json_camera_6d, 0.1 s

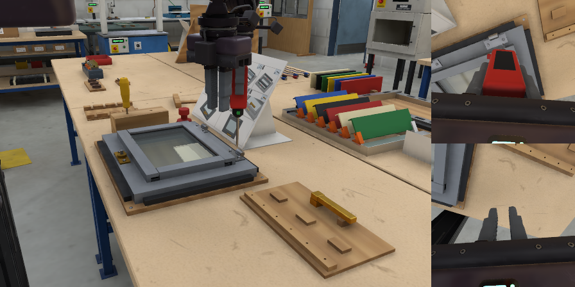R 5 -74 682, 0 92 38, 77 24 -59, 17. L 58 -141 928, -1 93 37, 1 37 -93, 42. Base. Camera 452, 0 -93 -37
{"right": {"position": [0.005, -0.074, 0.682], "rotation": [0.637, -0.296, 0.712, 0.771, 0.241, -0.590], "gripper": 0.017}, "left": {"position": [0.058, -0.141, 0.928], "rotation": [1.000, 0.002, 0.008, 0.007, 0.373, -0.928], "gripper": 0.042}, "base": [0.000, 0.000, 0.000]}

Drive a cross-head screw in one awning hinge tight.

{"right": {"position": [0.004, -0.075, 0.682], "rotation": [0.637, -0.296, 0.712, 0.771, 0.241, -0.590], "gripper": 0.017}, "left": {"position": [0.064, -0.131, 0.930], "rotation": [1.000, -0.005, 0.008, 0.009, 0.375, -0.927], "gripper": 0.032}, "base": [0.000, 0.000, 0.000]}
